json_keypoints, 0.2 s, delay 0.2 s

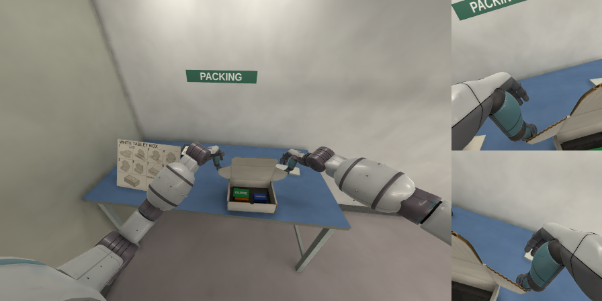R 845 -110 974, 11 32 -94, 98 11 15, 60, tips 22 18 153, 30 98 154, 6 98 155. L 766 250 978, 24 -25 -94, -94 -32 -16, 60, tips 22 -18 153, 30 -99 154, 6 -99 154. Base. Head 17 36. Camera 130 25 1552, 78 23 -58, 29 -96 0
{"right": {"points": [832.3, -148.6, 1087.2, 806.2, -114.2, 968.4, 884.4, -105.3, 980.5], "thumb": [22.1, 18.2, 153.1], "index": [29.6, 98.2, 154.3], "middle": [6.2, 98.3, 154.9]}, "left": {"points": [737.1, 279.9, 1090.2, 728.5, 237.1, 971.5, 803.7, 262.6, 984.0], "thumb": [21.6, -18.1, 153.1], "index": [30.1, -99.0, 154.1], "middle": [5.7, -98.7, 154.1]}, "base": [0.0, 0.0, 0.000], "head": [0.289, 0.620]}

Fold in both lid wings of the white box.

{"right": {"points": [846.6, -171.2, 1072.1, 807.5, -125.1, 960.7, 887.5, -109.1, 969.4], "thumb": [21.8, 16.7, 153.0], "middle": [6.2, 98.5, 154.9]}, "left": {"points": [740.4, 303.8, 1074.7, 726.1, 244.2, 963.8, 804.2, 263.9, 972.8], "thumb": [21.0, -17.1, 152.9], "index": [30.2, -99.2, 154.1], "middle": [5.7, -98.6, 154.1]}}
